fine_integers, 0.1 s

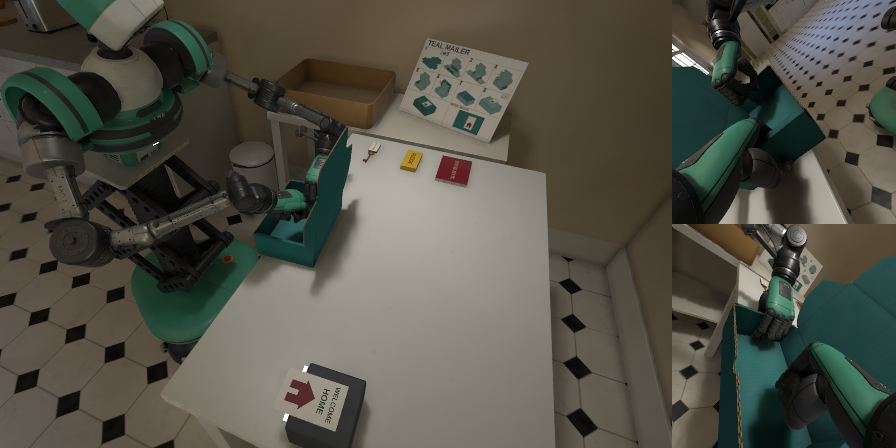R 548 -22 808, 10 16 -98, 48 86 19, 0, tips 21 44 80, 17 48 125, 6 43 74, -10 40 66, -22 39 60. L 534 126 766, 1 -10 -100, -4 99 -10, 3, tips 16 -42 122, 20 -60 124, 3 -60 124, -12 -60 121, -26 -64 108. Base. Camera 925 -642 1476, -28 67 -69, 92 39 1
54815,-2159,80810,7768,29695,2841,0,2120,4408,8021,1733,4788,12457,622,4339,7441,-1001,4008,6631,-2206,3878,5979,53443,12609,76646,-616,31251,-1519,292,1579,-4247,12203,1977,-6037,12445,340,-6042,12407,-1190,-6043,12079,-2638,-6406,10836,0,0,0

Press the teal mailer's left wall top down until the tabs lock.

53714,-1114,83534,9588,28637,3823,0,2175,4474,8093,1727,4896,12485,620,4339,7432,-1006,4003,6662,-2178,3863,5988,53413,12699,75764,-668,31330,-1363,0,1989,-7344,10414,1975,-4116,11650,399,-5235,12096,-1159,-5708,11980,-2642,-6400,10838,1,11,6
